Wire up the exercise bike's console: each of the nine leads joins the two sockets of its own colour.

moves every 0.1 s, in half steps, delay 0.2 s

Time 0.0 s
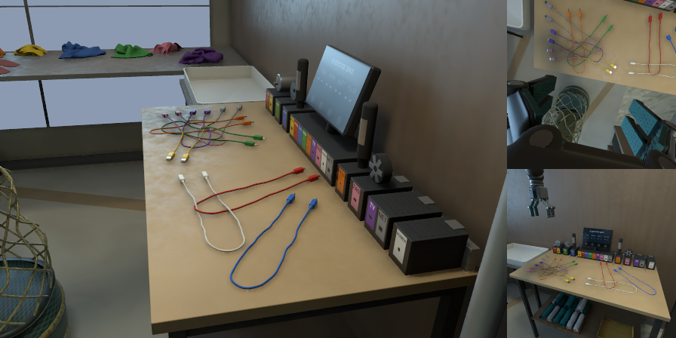C526 R436522565500600500514500401112e352438484

hold
B504500500
B513500500
B526500500
R508504502 B538500500
B548500500
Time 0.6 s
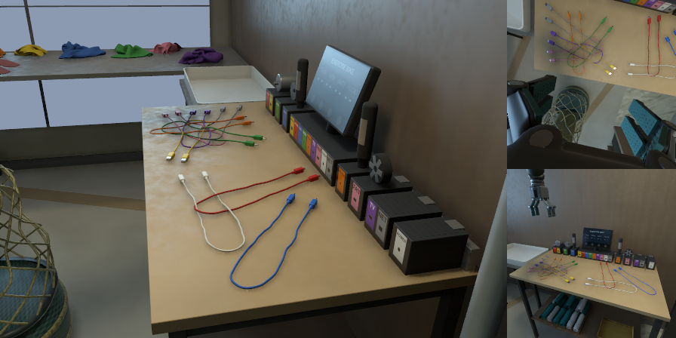C526 R441521565501600500514500401112e357438484

B555500500
B559500500
B560500500
B558500500
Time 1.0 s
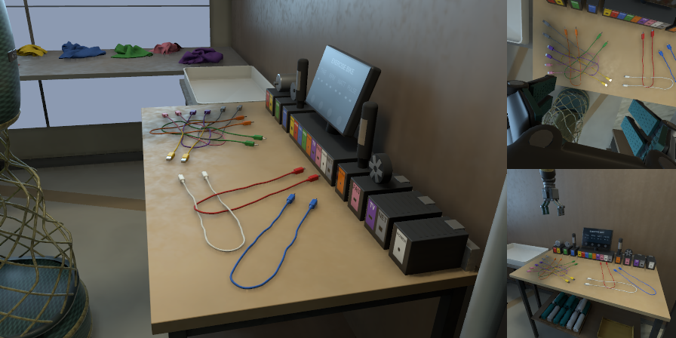C526 R464521568501600500514500401112e380438488

B553500500
B544500500
B533500500
B520500500
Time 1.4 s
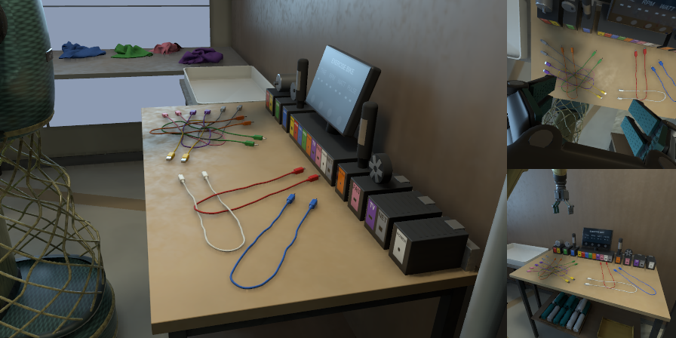C526 R487522572500600500513500401112e402438491

hold
hold
hold
hold
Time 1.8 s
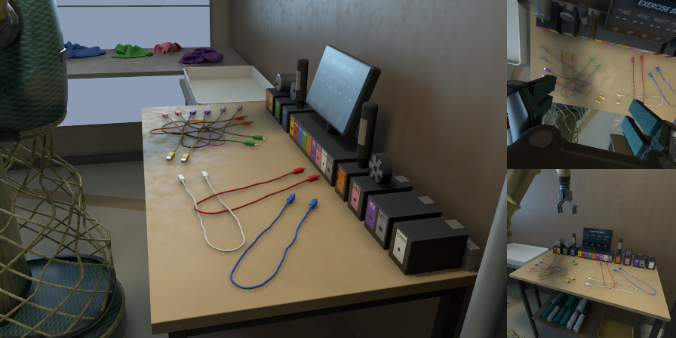C526 R492521572500600500513500401112e407438491

hold
hold
hold
R504512493500498500497
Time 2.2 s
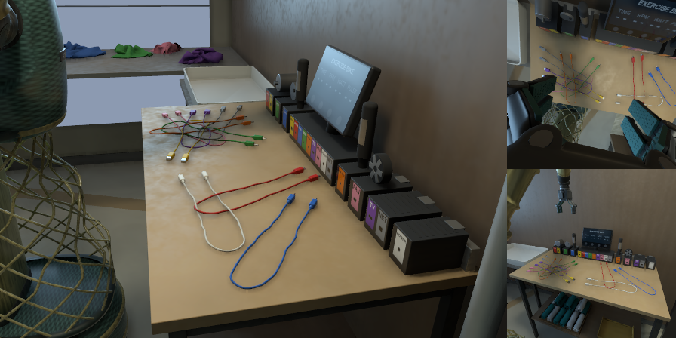C526 R492522572500600500513500401112e407438491

R513530483500496500489
R525556467500492500500
R533576453500490500491e532534471
R537590444500488500500e540542465
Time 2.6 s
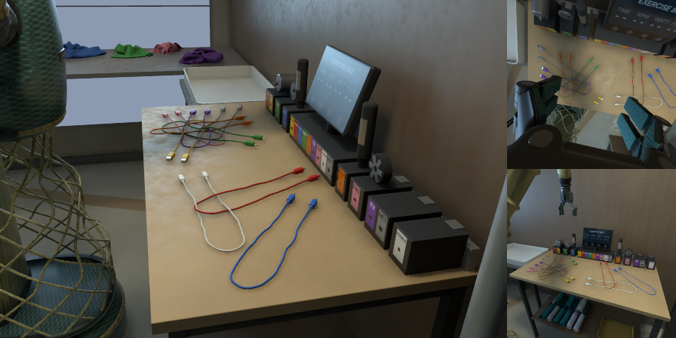C526 R494528568500600500517500401101e410440489

R540598440500486500491e540546465
R542598441500486500500e540548467
R542598441498486499491e540552467
R540598440499486498500e539552469
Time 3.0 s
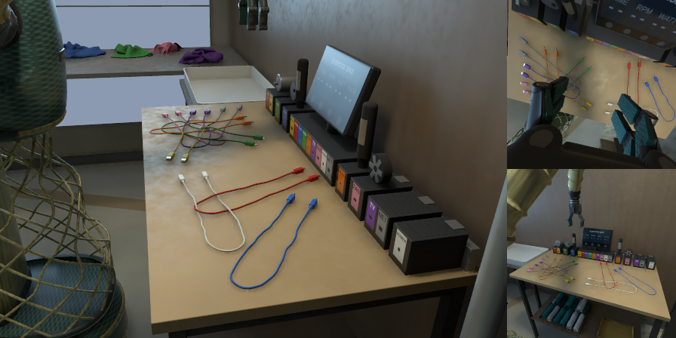C526 R503549556500600500526500404083e418450482

R540598442501486498491e537552470
R540598440500486500500e538554473
R542598441500488500491e538558475
R542598441501488498500e535560476
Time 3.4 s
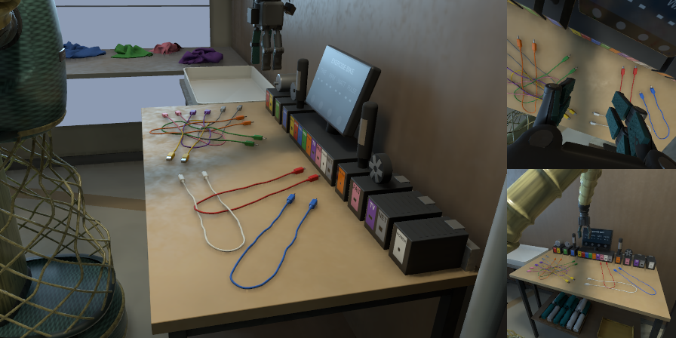C526 R512570543500600500537500407066e427462475

R540598440501486498491e535562478
R540596440501486498500e534562480
R540596442499486498494e534564482
R539596446498488499500e533566484
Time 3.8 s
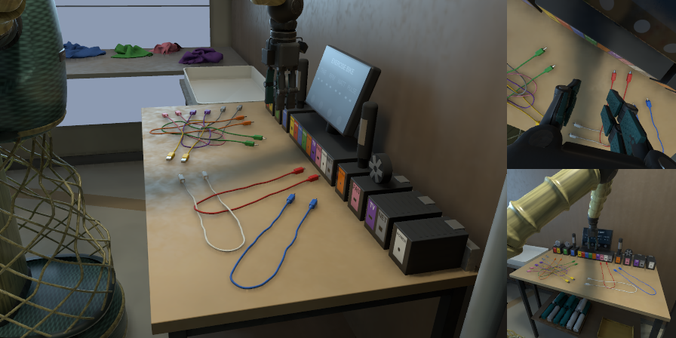C526 R521592529500600500546501411047e435476470

R535590453500490500500
R526572465
R514550477
R507526489
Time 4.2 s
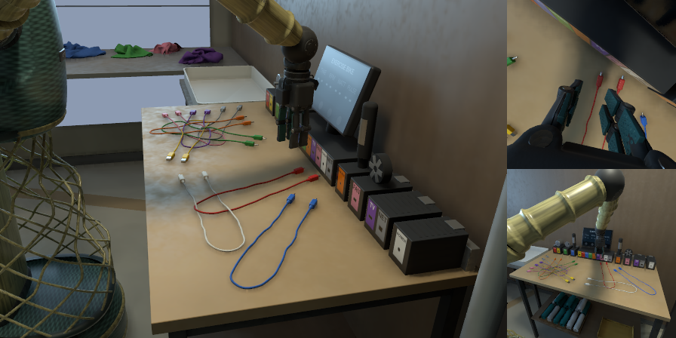C526 R528611519499600500552501415041e442489468

R502510499
hold
R499500502
hold
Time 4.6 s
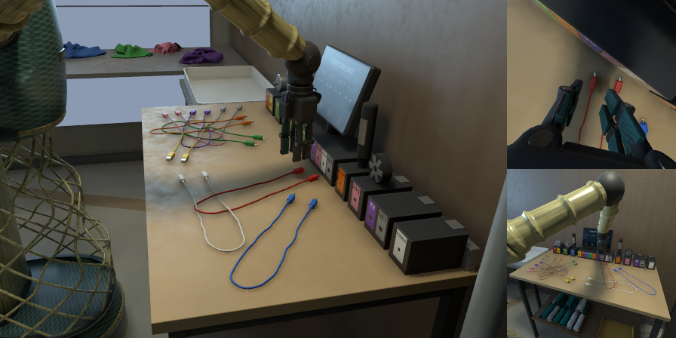C526 R529615518500600500552500415041e443491468

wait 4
R499498502
hold
hold
hold
R499514502500496500484
R499530502500492500482
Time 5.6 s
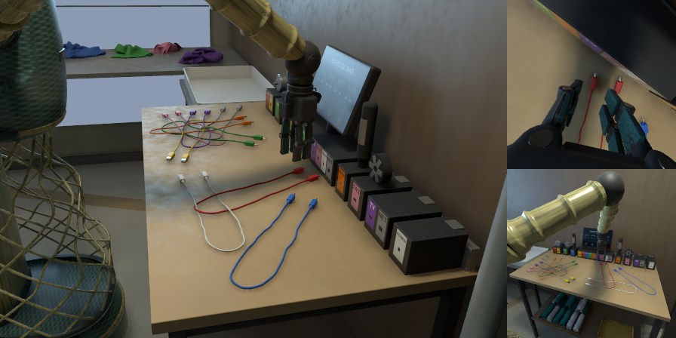C526 R529615518500600500552500415041e443491468

R502546501500490500500e513530499
R502552501501490498500e515534500
R500544500e512526501
R500524500500496500500
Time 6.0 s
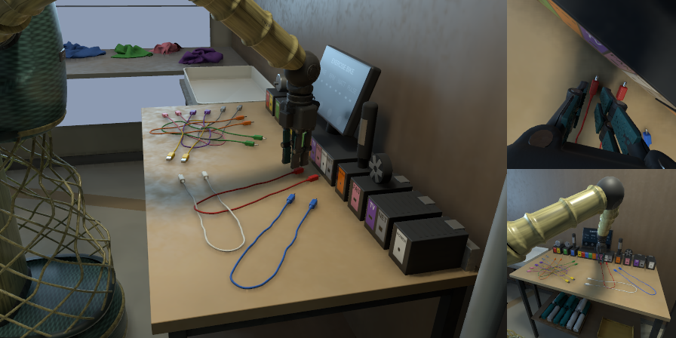C526 R530624518500600500558500418023e446497468

R498510501
hold
hold
R500498500500500500477
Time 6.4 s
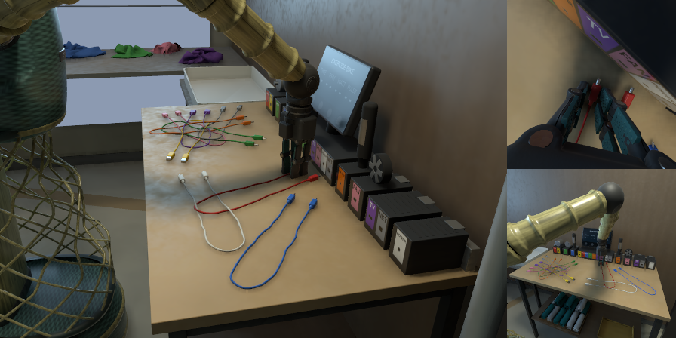C526 R529627518500600500559500419023e447499469

hold
hold
hold
R499500502
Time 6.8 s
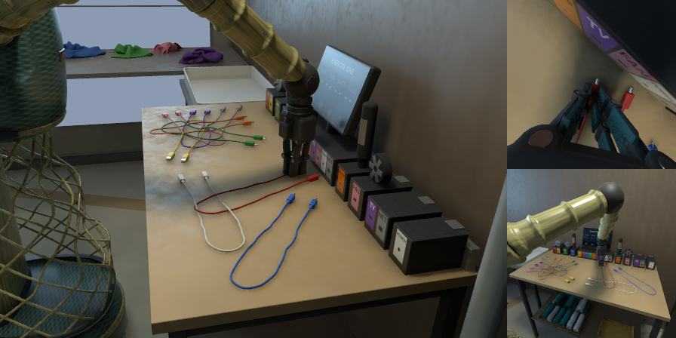C526 R530627518500600500559500419012e447499469

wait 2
R497484497
R494466492
R487438480500504500500
R476418465498506499500e455454459
R464410447498516499500
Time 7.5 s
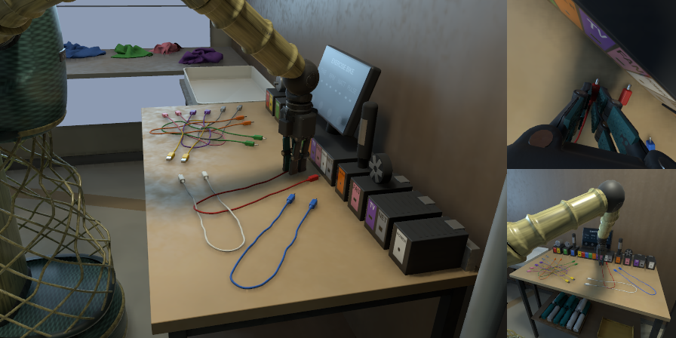C526 R528621516500600500558500419012e443494466

R455418433500530500500
R448430420499544502500
R444442413499554502500e424456443
R441454408499560502500e422462443
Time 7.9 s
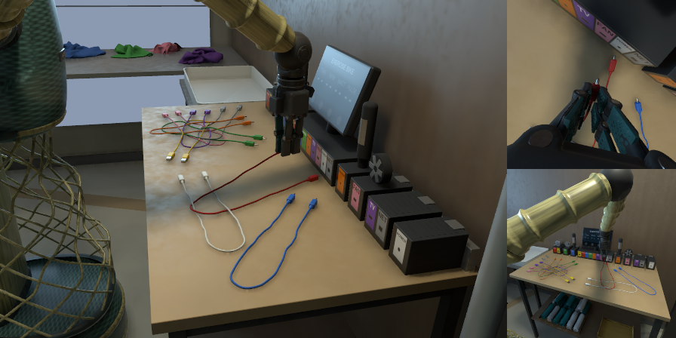C526 R521605504501600500545500410012e429482454

R438466403499566502500e422464449
R437476401498570501500e425466456
R437484401498572501500
R435492400498572501500
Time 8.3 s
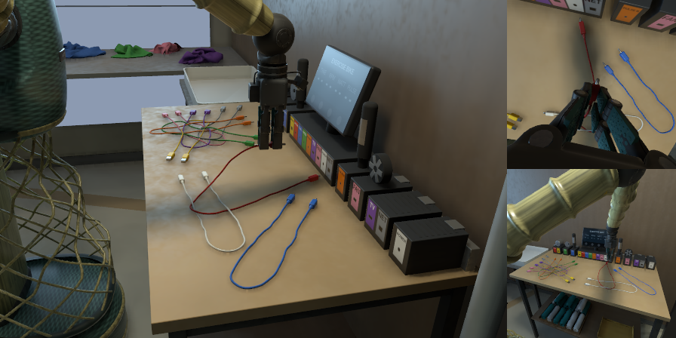C526 R508596484501600501500501400012e411475442

R435500399499572502500e431474470
R435510399499570502500e437482471
R435518400498566501500e444486475
R436528403498562501500
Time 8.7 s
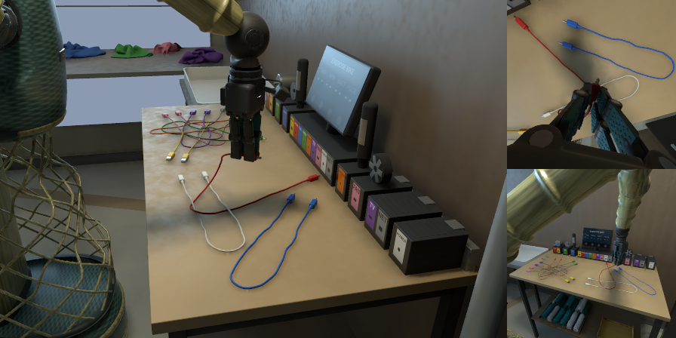C526 R494595463501600501449501414012e396470435

R438536405498556499500
R441546408498548499500e470502482
R444558413498538501500e479514478
R450572421498524501500e492522481
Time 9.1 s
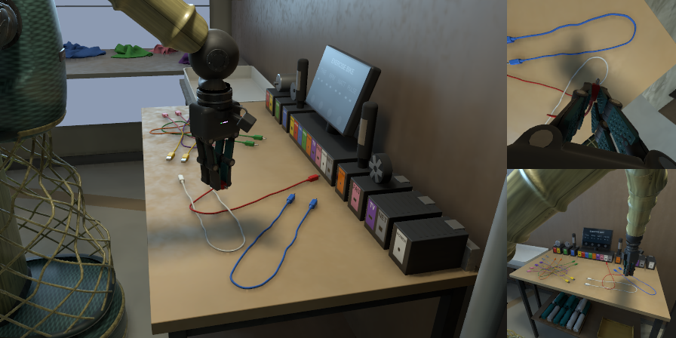C526 R480602442501600501417501444012e387469430

R457578433498512499500e515516498
R467574452e527516501
R477562467
R486544482
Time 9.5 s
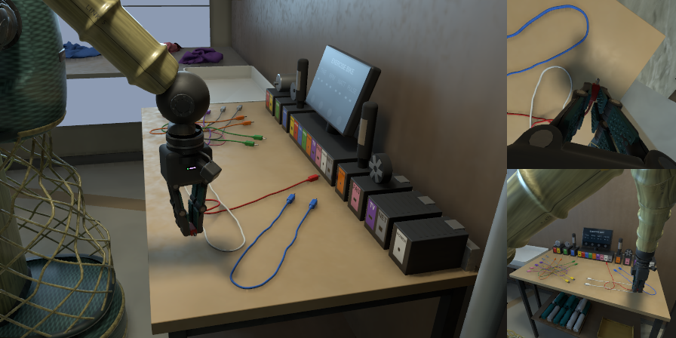C526 R470618426500600500409500458012e388473428

R493526494500500500511
R498512499
hold
hold
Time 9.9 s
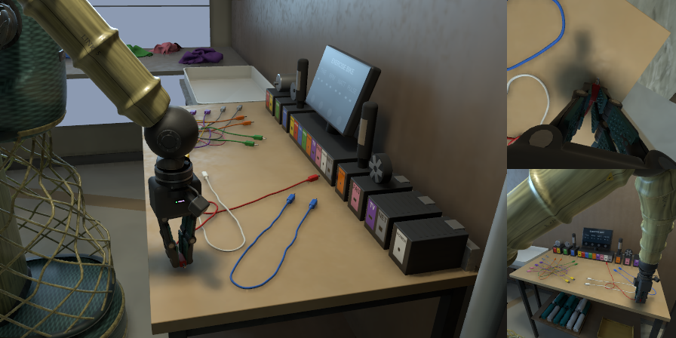C526 R468627423500600500409500458022e390477426

hold
hold
hold
hold
